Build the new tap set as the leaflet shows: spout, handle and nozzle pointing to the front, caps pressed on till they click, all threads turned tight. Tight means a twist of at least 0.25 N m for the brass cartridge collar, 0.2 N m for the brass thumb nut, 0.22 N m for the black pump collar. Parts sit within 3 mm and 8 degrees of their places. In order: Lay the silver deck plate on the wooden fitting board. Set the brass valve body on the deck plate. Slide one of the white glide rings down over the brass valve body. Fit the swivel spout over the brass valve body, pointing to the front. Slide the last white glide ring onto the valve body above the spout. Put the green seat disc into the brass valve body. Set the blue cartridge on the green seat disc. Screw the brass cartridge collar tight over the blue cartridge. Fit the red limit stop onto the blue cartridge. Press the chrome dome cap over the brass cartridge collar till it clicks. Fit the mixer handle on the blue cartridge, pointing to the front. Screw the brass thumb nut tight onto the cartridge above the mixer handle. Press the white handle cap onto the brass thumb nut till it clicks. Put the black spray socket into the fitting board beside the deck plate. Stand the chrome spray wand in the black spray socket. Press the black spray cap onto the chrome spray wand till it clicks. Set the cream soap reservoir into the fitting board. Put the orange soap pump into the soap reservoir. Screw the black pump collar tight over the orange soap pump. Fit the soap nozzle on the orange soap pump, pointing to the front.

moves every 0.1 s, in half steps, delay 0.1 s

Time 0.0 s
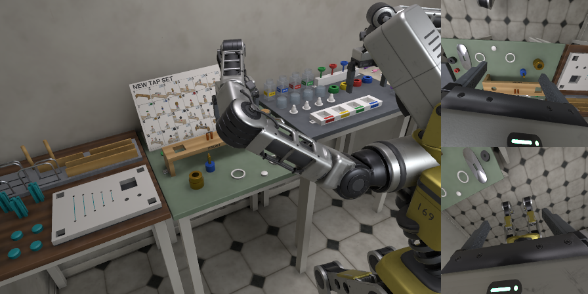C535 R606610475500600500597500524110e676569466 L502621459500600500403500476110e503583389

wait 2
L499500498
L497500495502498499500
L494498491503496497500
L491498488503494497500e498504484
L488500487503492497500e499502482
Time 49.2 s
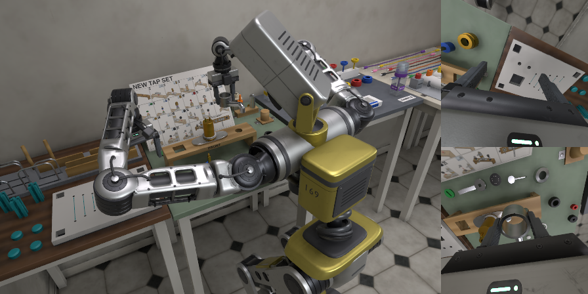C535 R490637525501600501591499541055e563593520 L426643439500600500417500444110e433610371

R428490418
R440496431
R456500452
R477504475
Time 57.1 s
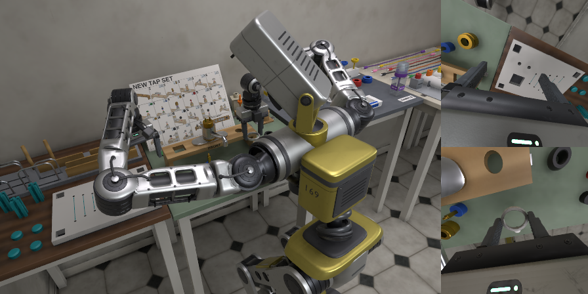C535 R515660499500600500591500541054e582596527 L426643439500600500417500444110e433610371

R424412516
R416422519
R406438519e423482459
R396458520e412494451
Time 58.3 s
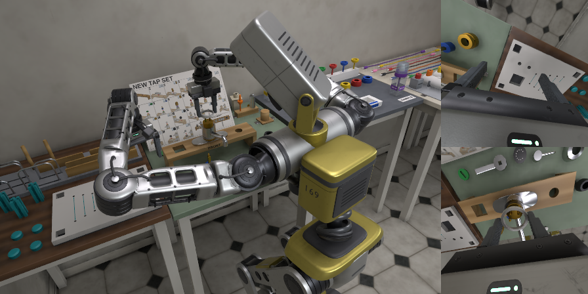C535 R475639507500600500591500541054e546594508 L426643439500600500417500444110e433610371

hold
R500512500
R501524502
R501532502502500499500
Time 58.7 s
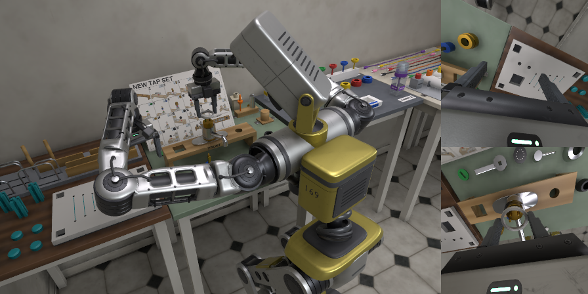C535 R474641507500600500591500541054e546594508 L426643439500600500417500444110e433610371

R500532500
R498526501
R501518502
R500518500
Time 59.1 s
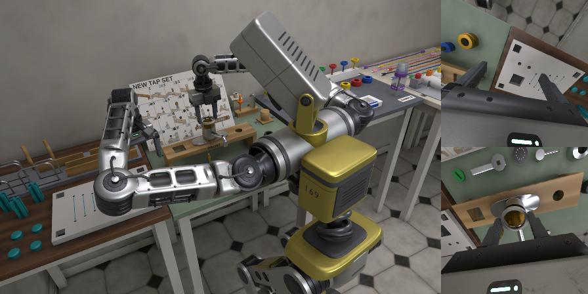C535 R474647507500600501591500541054e546597510 L426643439500600500417500444110e433610371

R500522500
R500520500
R500514500
R500508500
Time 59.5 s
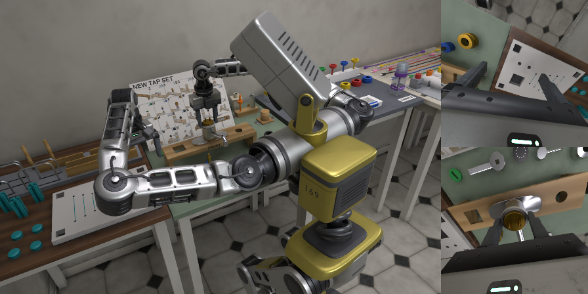C535 R474651507500600501591500541054e546599511 L426643439500600500417500444110e433610371

hold
hold
R500500500
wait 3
R500500500500500500511 L500504525500500500496
R500496500 L500508552502500501484
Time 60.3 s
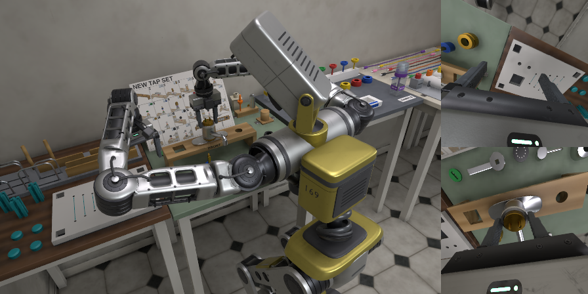C535 R474651507500600501591500541056e546599511 L426643440500600500417500444109e433610371

R500480500 L500518583502502501500
R502458499 L497526602505504503486
R512444505 L498534615505504503500
R526440512 L496536617505502503487e497474598
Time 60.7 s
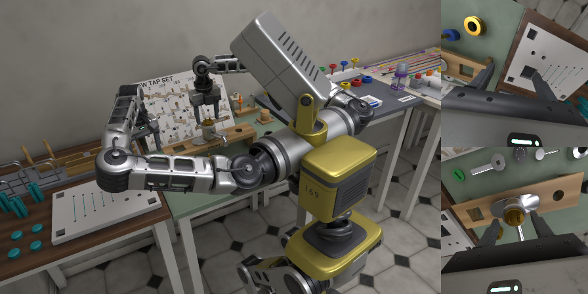C535 R475645507500600501591500541065e547597510 L425647458499600502416500445080e431605384

R561448525 L496538617505502505500e502484599
R592460535 L496540615507504504487e506494600
R611478543 L496544615507504504500e513502600
R615492542 L493548612507504504497
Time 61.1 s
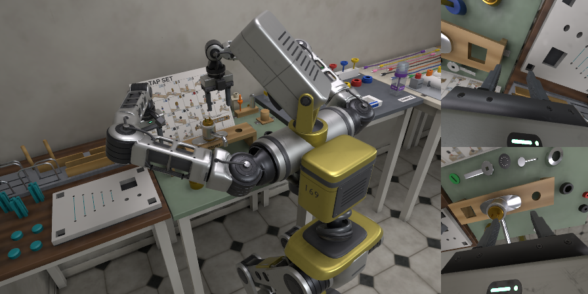C535 R490635513500600501591500541065e558591515 L425655483497600505415500447054e432601405

R616502539 L492554608
R618508539e617506533 L493562603505502503500
R618512539e616510525 L496574594507504504500
R618512539e616518516 L497582582507504504500
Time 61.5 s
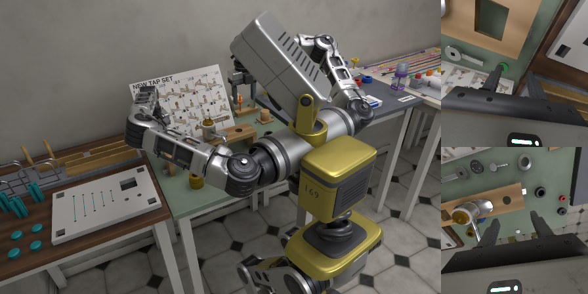C535 R514636522499600501591500541065e583591525 L423668505495600509414500449051e436606427

R616514539e614526509 L498572563505502505500
R617514541e612530499 L501556543
R619510541e608534492 L500534523
R616510539e604538485 L498518509502502501500
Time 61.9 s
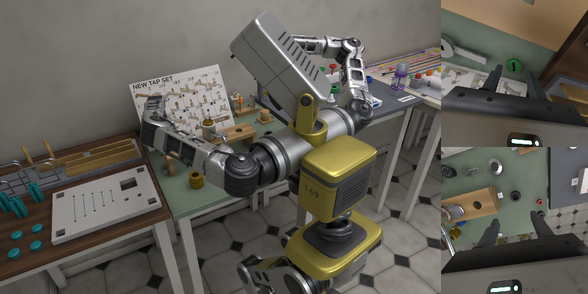C535 R539638530499600501591500541065e608596527 L424682517493599511414500450051e442615441

R615510542e597538476
R615508542 L498502499
R615506542
R612506540 L500500500
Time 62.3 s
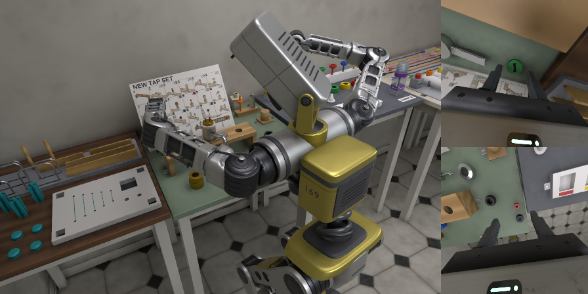C535 R564640539499600501591500541065e629604522 L423683518493599512413500451051e442617441

R592506535
R567506525
R537508515
R514508507
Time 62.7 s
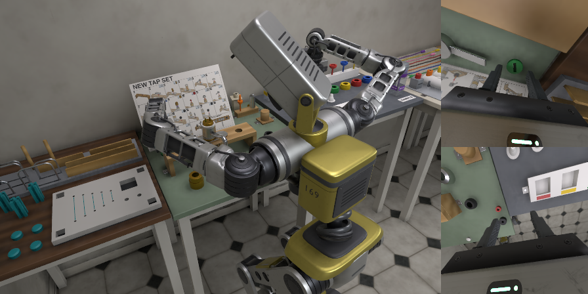C535 R582642545500600501591500541065e642613515 L423683518493599513413500451051e442617441

R502506501
hold
hold
hold
L499514502
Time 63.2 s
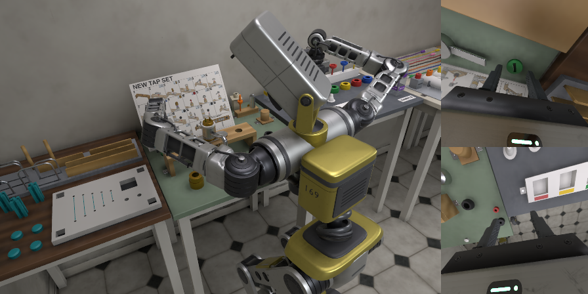C535 R583643546500600501591500541065e643614514 L423683518493599512413500451051e442617441

L497528503500498500500
L497530503
L499520504
L501510502
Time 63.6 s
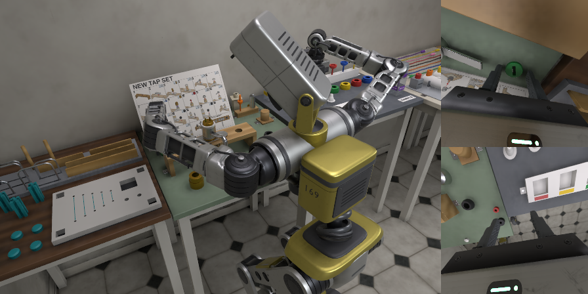C535 R583643546500600501591500541065e643614515 L423688518493599512414500450051e443620442

hold
L500500500
hold
L500500500500500500480
hold
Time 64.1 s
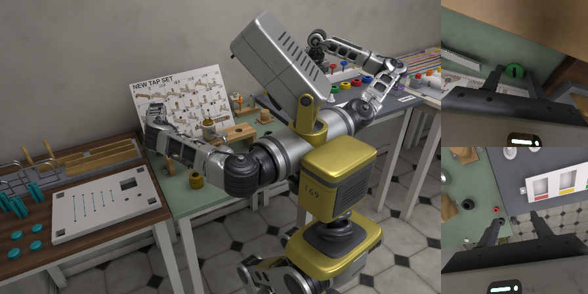C535 R583643546500600501591500541065e643614515 L423689519493599512414500450051e443620443

L500500500
hold
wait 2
L508478498499492498500
L521454494499482498500
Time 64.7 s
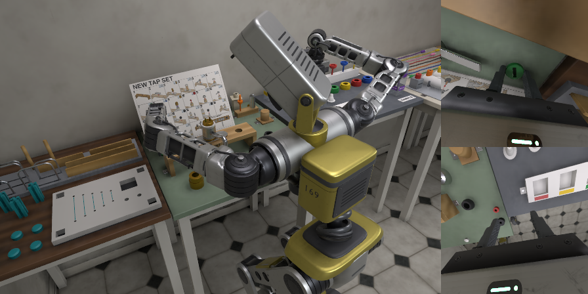C535 R583643546500600501591500541065e643614515 L423689519493599512414500450037e443620443

L541428491498468499500e499448490
L560414486498454499500e503434487
L568404484498448499500e508428485
L569402479498446499500e513432488
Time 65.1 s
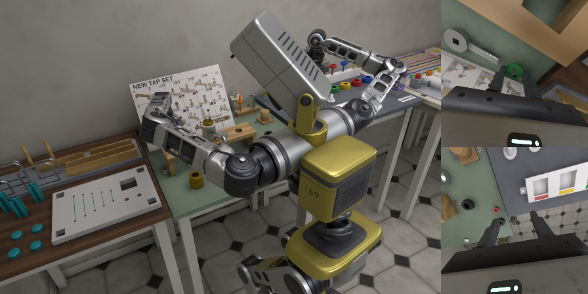C535 R583642546500600501591500541065e643614515 L431675517491599510427500432037e443610440

L567400480498444499500e520434490
L565400480499444498500e523438494
L570402481499444498500e529440494
L577410479500444500500e535442499
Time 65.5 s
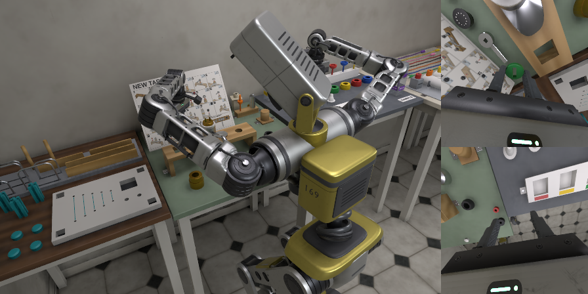C535 R583643546500600501591500541065e643614515 L445654512489599505460500408037e446596438

L590430480499446502500e538448502
L601454483499448502500e540458510
L591480486501456502500e537468513
L570496489501466502500
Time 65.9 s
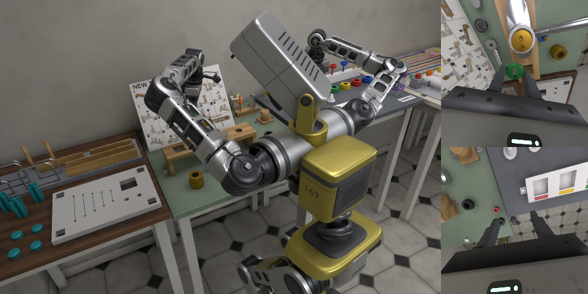C535 R583642546500600501591500541065e643614515 L464639508487599500498500400037e454585438

L538504494500480500500
L515508500
L502508501
hold
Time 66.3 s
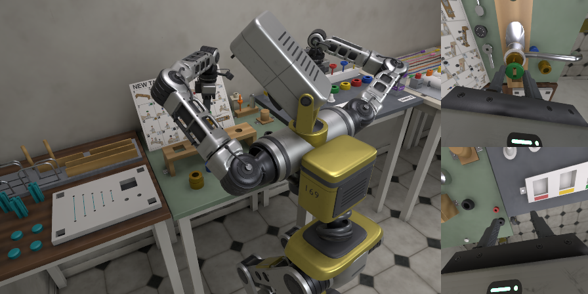C535 R583643546500600501591500541065e643614515 L474639507486599498515500401037e458582440

L500500500
hold
L500500500
L500508500500498500500
L501516502
L499518502
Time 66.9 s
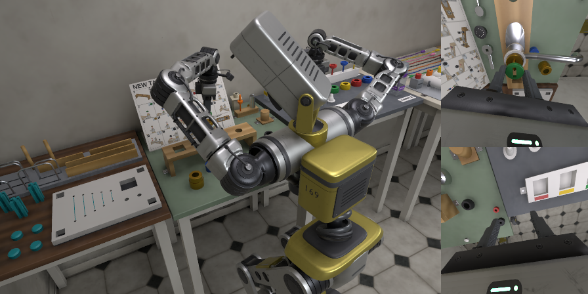C535 R583642546500600501591500541065e643614515 L474640507486599498515500401037e458583440

L500516500
L500518500
L500520500502500499500
L500518500
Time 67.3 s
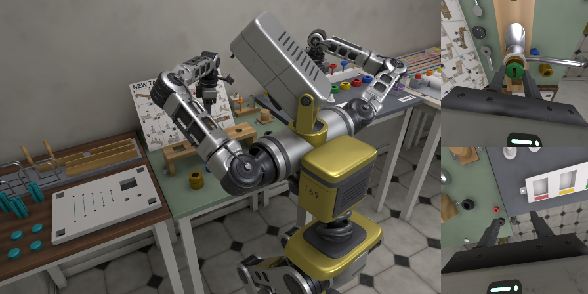C535 R583642546500600501591500541065e643614515 L474643507486599498516500401037e457584441

L500514500
L500508500
hold
hold
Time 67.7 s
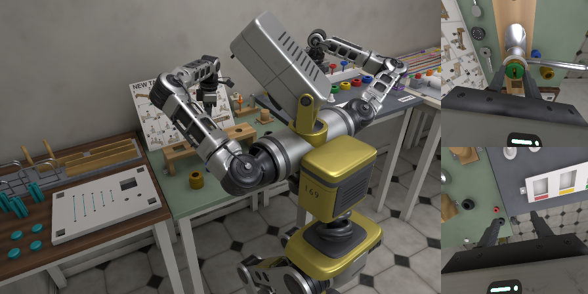C535 R583642546500600501591500541065e643614515 L474646507486599498516500401037e456585441

L500502500500500500511
hold
hold
hold
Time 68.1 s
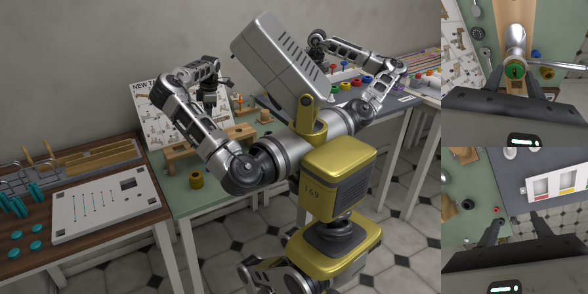C535 R583643546500600501591500541065e643614515 L474647507486599498516500401048e456585441

L500488500
L500468500500502500500
L495456491502518499500e496482478
L487458476505540497500e475484455
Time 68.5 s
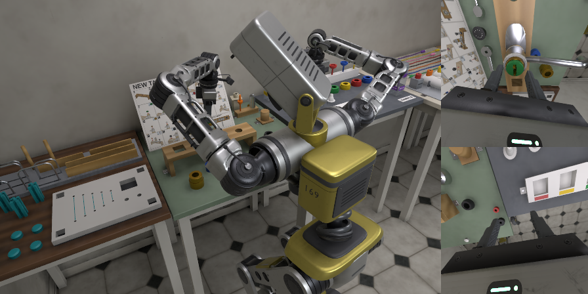C535 R583643546500600501591500541065e643614515 L474642507486599499513501401048e457584440

L477468463509558495500e453494434
L472484452512566497500e442506422
L477504446512566499503e440518417
L483522446513566501500e443530420
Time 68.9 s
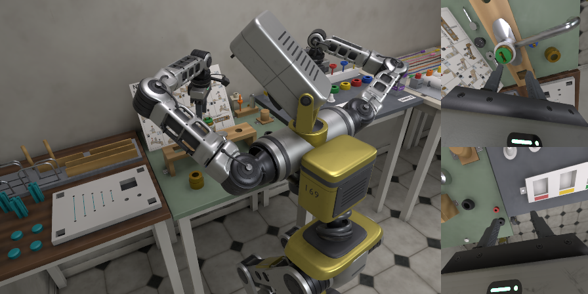C535 R583642546500600501591500541065e643614515 L470637498491599511471508405048e448583428

L488534449513568503500e449538425
L496544454516566506500e456542429
L501548458517566508500e461546434
L504550460515566510500e469546438
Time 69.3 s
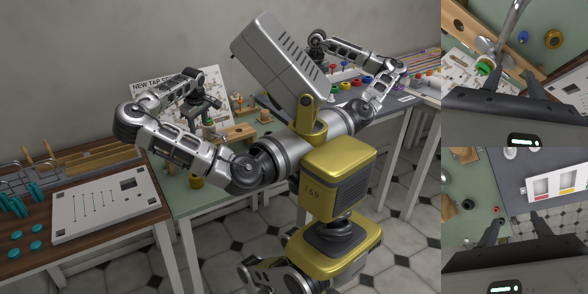C535 R583643546500600501591500541065e643614515 L468645488497597526429516431051e437590411

L507552463516564512500e474546441
L511556466519564516500e479548444
L512556468519562518500e481550445
L513556470520562520500e485550446
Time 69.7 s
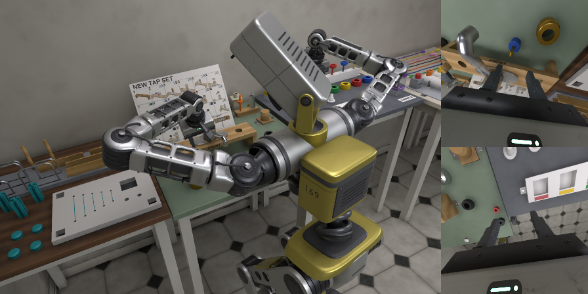C535 R583643546500600501591500541065e643614515 L469656480502592539404513474051e431601399

L512550474519554518500e493540452
L512540482517542516500
L508528492511528511500
L504518499
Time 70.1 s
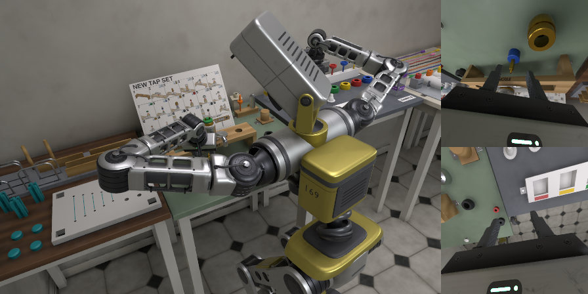C535 R583643546500600501591500541065e643614515 L472666475507587549401501511051e429609389

L501510502
L501504502500500500500
hold
hold
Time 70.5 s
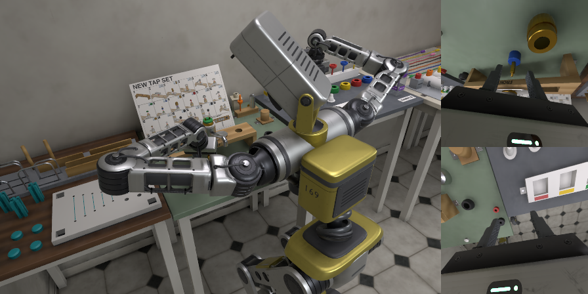C535 R583643546500600501591500541065e643614515 L472668476507586550401500514051e429611388

L501518512
L503538526498500501500
L503552532
L505556534
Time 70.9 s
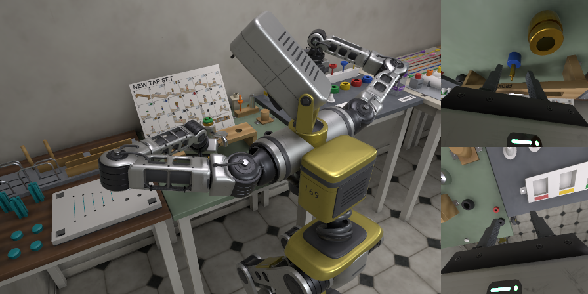C535 R583643546500600501591500541065e643614515 L473673479507587549401500515051e429612392

R500500500 L504556532
L504552530
L502538522
L502524514
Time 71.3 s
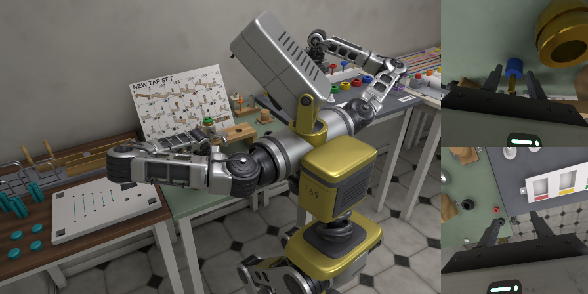C535 R583643546500600501591500541065e643614515 L474685486507587549401500515051e428615403

L502510506
hold
L500500500
L500500500500500500480
hold
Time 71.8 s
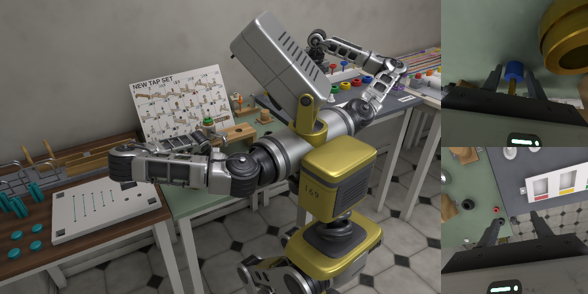C535 R583643546500600501591500541065e643614515 L474687487507587549401500514051e428617405

hold
hold
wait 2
L492490492e497490482
L481480482e499486467
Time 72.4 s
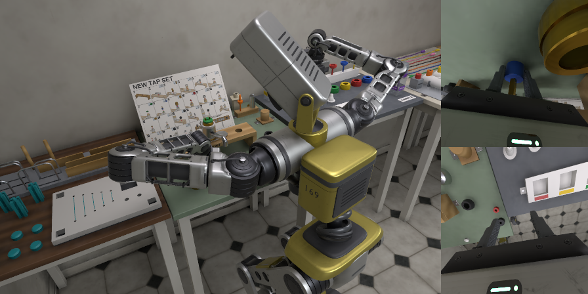C535 R583643546500600501591500541065e643614515 L474687487507587549401500514037e428617405

R500500500 L477476477e499490457
L479472477e501490456
L485448483
L491422490500498500500
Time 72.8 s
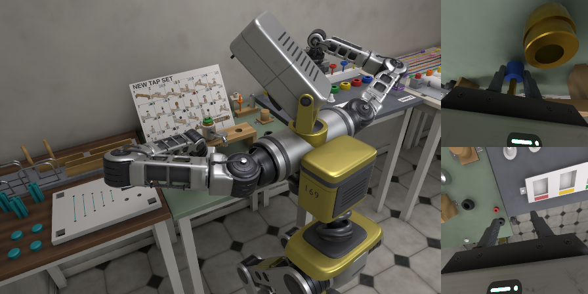C535 R583643546500600501591500541065e643614515 L469682483507587549401500514037e428615397

L494400500
L494392508500498500500
L493390521e510456506
L494394531500498500500e511452518
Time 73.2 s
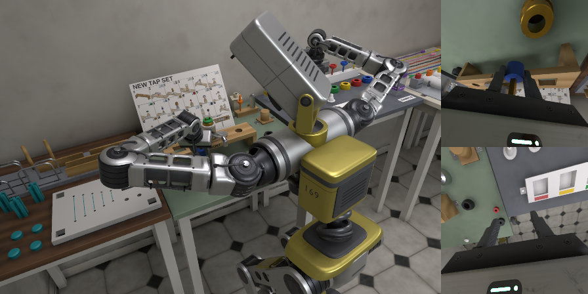C535 R583643546500600501591500541065e643614515 L468662482507587549401500513037e429608392

L497402549e515450541
L503414565500498500500
L517434580
L531456585
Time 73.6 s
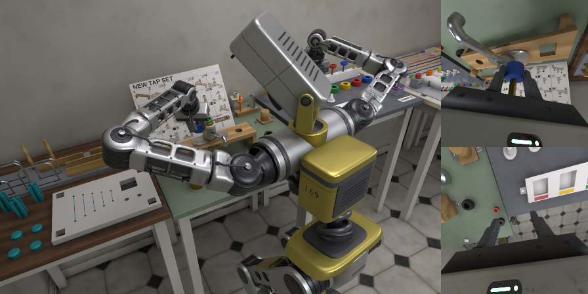C535 R583643546500600501591500541065e643614515 L467641492506587549401500512037e432598400

L534480572502498501500
L530498550
L517506524
L505508509500500500500e505496509
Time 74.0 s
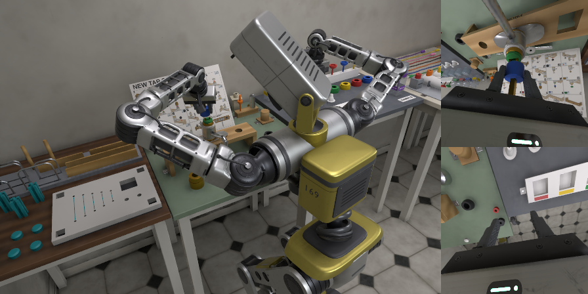C535 R583643546500600501591500541065e643614515 L474636507505587549401500511037e437593416

L500506500e502496499
hold
L500500500
hold
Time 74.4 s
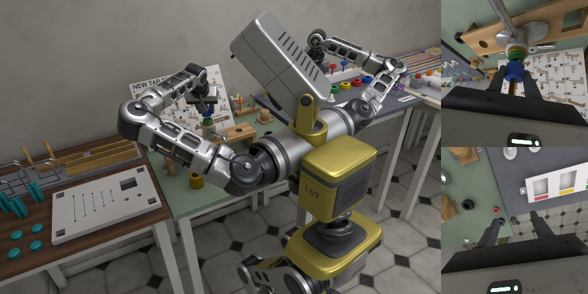C535 R583643546500600501591500541065e643614515 L474637508505587549401500511037e438592417

L500502500
L500504500
L501508502
L501512502
L502512501
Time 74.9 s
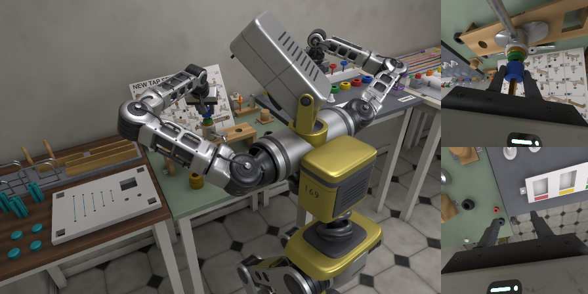C535 R583643546500600501591500541065e643614515 L475638508505587549401500511037e438592417

L500512500
L500512500
L500512500
L500510500
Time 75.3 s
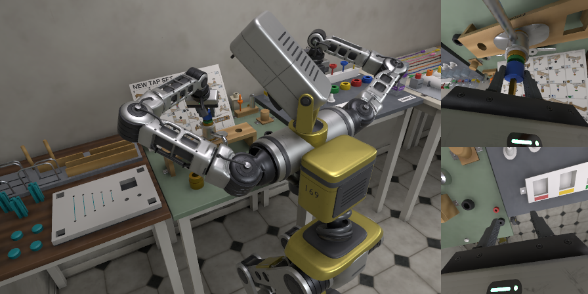C535 R583643546500600501591500541065e643614515 L475641508505587549401500511037e437593418

L500510500
L500508500
hold
hold
L500504500500500500511
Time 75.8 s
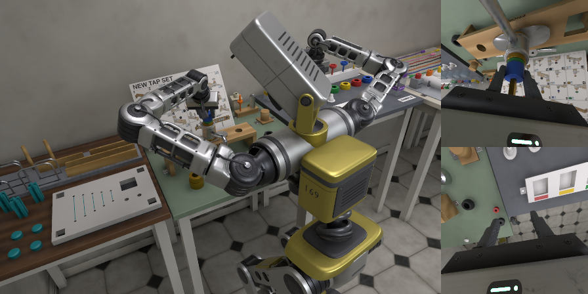C535 R583642546500600501591500541065e643614515 L475642508505587550401500511037e437594418

hold
hold
hold
L500490500
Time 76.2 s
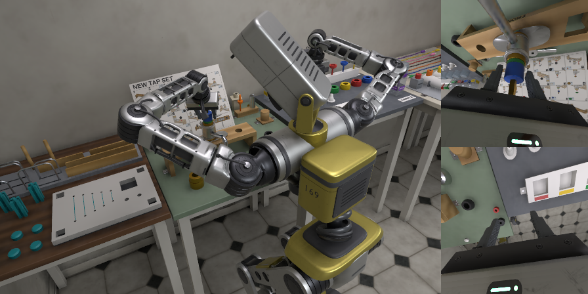C535 R583643546500600501591500541065e643614515 L475643508505587550401500511048e437594418

L500470500
L500452500
L500440500e511476495
L500436500e514472496
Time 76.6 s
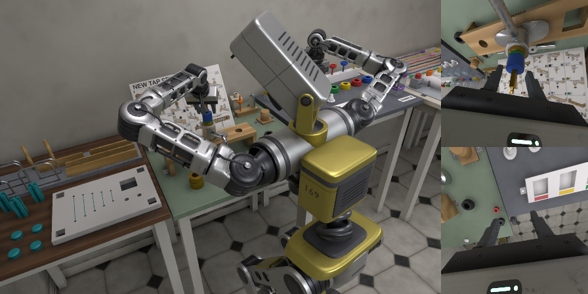C535 R583643546500600501591500541065e643614515 L475636508505587550401500511048e438593417

L500434500499498498500e514474498
L494448487495492495505
L484486457487478489500
L477526430479464485505
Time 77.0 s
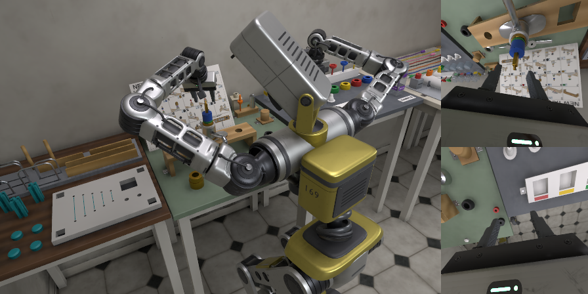C535 R583643546500600501591500541065e643614515 L474624506505588548400503507053e440588416

L474564420475456484500
L477586421471452485506
L477596423471450485500e485520467
L477596423472450487503e485520467
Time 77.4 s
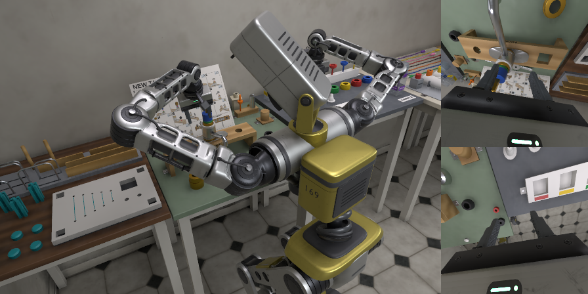C535 R583643546500600501591500541065e643614515 L469638490503595532405512472064e437590408

L480596425473450491500e486520473
L480596427473448493500
L481594429474448495500
L480586435475454499500
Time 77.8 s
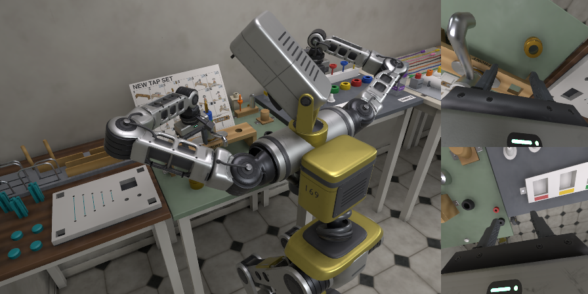C535 R583643546500600501591500541065e643614515 L464659474501599513423509437067e434595402

L485570450479464499500
L492550469487474499500
L496530485494486502500
L499514496
